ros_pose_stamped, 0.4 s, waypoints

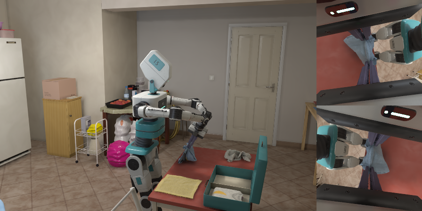R 382 -55 134, -42 6 -91, 91 2 -42, 7. L 383 49 135, -42 -6 -91, -91 3 42, 5. Base. Camera 860 -2086 895, -33 92 -21, 94 34 0
right_pose: {position: {x: 0.3818, y: -0.0546, z: 0.1345}, orientation: {x: -0.689, y: -0.692, z: 0.128, w: 0.175}}
right_gripper: {position: 0.0065}
left_pose: {position: {x: 0.3828, y: 0.0487, z: 0.1351}, orientation: {x: 0.685, y: -0.696, z: -0.129, w: 0.174}}
left_gripper: {position: 0.0046}
base: {forward: 0.0000, left: 0.0000, turn_left: 0.000}

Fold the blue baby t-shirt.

right_pose: {position: {x: 0.4145, y: -0.0557, z: 0.1269}, orientation: {x: -0.692, y: -0.695, z: 0.113, w: 0.162}}
right_gripper: {position: 0.0077}
left_pose: {position: {x: 0.4143, y: 0.0480, z: 0.1270}, orientation: {x: 0.685, y: -0.699, z: -0.117, w: 0.166}}
left_gripper: {position: 0.0020}
base: {forward: -0.0001, left: 0.0000, turn_left: 0.000}
